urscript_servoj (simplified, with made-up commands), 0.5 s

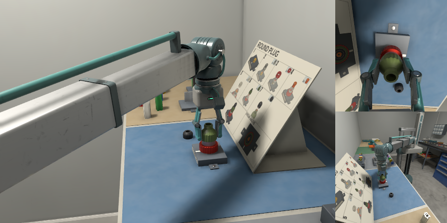R joints 43 93 250 233 0 -93 131, 741 -640 956, 0 0 -100, -12 99 0, 44. Torso joints 637. Camera -77 -467 1348, 93 -7 -36, -10 -99 -6
servoj([0.7469, 1.6301, 0.250, 0.233, -0.0020, -1.6278, 2.2791])
rq_move(137)
set_torso([0.637])

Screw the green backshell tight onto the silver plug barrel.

servoj([0.7471, 1.6302, 0.250, 0.233, -0.0020, -1.6280, 2.3192])
rq_move(97)
